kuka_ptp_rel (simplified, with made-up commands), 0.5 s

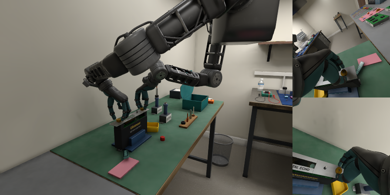R joints 1 1 -45 106 -34 -95 72, 404 -29 159, 0 0 -100, 84 -54 -1, 26, tips 15 26 124, 23 67 126, 6 67 125, -10 40 66. L joints 52 24 -71 69 83 -106 -134, 456 152 159, 0 0 -100, 100 4 0, 25, tips 15 -27 124, 24 -67 126, 6 -67 125, -10 -40 66. Torso joints 624. Base. Camera 125 817 432, 28 -93 -24, -96 -29 -1

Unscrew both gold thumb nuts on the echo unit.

R: PTP_REL {A1 -0.19, A2 0.12, A3 0.02, A4 -0.49, A5 -0.01, A6 0.59, A7 0.37}
R: GRIP(2.4)
R: SET_thumb({thumb_x -0.7, thumb_y 0.5, thumb_z 0.2})
R: SET_index({index_x 0.3, index_y -3.0, index_z -0.5})
R: SET_middle({middle_x 0.0, middle_y -8.1, middle_z 0.2})
L: PTP_REL {A1 -0.27, A2 -0.34, A3 -0.14, A4 -0.84, A5 -0.37, A6 0.43, A7 -0.57}
L: GRIP(2.5)
L: SET_thumb({thumb_x 0.2, thumb_y -0.9, thumb_z 0.2})
L: SET_index({index_x 0.1, index_y 2.8, index_z 0.2})
L: SET_middle({middle_x 0.0, middle_y 9.0, middle_z 0.2})
